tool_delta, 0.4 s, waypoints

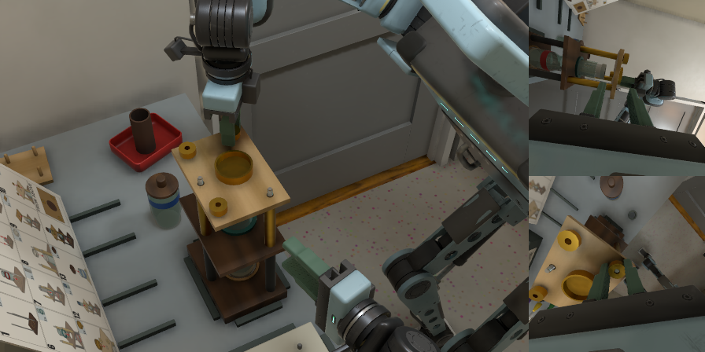R -59 775 768, 0 100 0, 21 0 98, 24. L 32 794 544, -64 0 77, 1 -100 1, 36. Camera 1066, -1 75 66, 100 1 0

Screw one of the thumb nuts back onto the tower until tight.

R500499500501500501515 L500500500
